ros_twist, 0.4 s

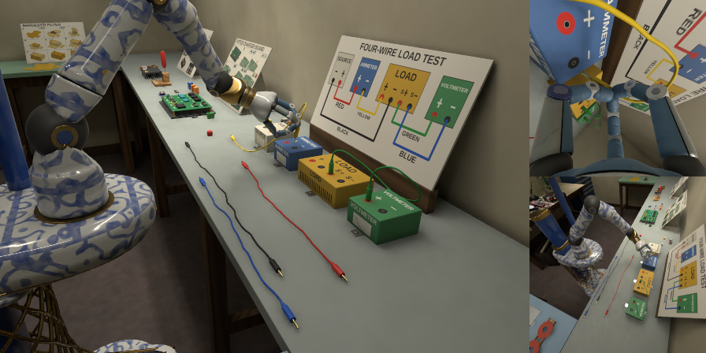R 659 90 135, 79 -43 -44, 39 -20 90, 6, tips 0 -16 128, 7 -5 135, -7 -5 135. Base. Camera 137 -855 474, 36 83 -43, 92 -40 0

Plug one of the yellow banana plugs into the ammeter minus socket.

twist: {linear: {x: 0.003, y: 0.003, z: -0.019}, angular: {x: 0.01, y: -0.04, z: -0.02}}
gripper: {position: 0.019}
thumb: {thumb_x: 0.000, thumb_y: 0.000, thumb_z: 0.000}
index: {index_x: 0.000, index_y: 0.000, index_z: 0.000}
middle: {middle_x: 0.000, middle_y: 0.000, middle_z: 0.000}
cmd_vel: {linear: {x: 0.000, y: 0.000}, angular: {z: 0.000}}
